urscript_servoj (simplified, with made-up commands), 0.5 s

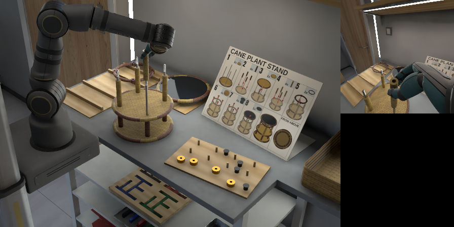R joints 52 6 9 102 52 84 -50, 400 -100 350, -14 66 -74, 98 19 -2, 15, tips 13 23 105, 18 50 106, 4 52 105. Torso joints 584. Base. Camera -574 -1120 1005, 62 58 -53, 68 -73 1
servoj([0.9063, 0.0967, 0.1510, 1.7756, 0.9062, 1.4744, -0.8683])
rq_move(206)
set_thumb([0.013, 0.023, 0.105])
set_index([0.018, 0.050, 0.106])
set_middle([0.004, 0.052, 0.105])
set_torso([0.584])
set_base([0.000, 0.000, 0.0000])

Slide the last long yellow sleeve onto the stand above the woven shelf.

servoj([0.8956, 0.2307, 0.1433, 1.9589, 0.9386, 1.2754, -1.1197])
rq_move(253)
set_thumb([0.012, 0.027, 0.104])
set_index([0.018, 0.047, 0.105])
set_middle([0.004, 0.051, 0.105])
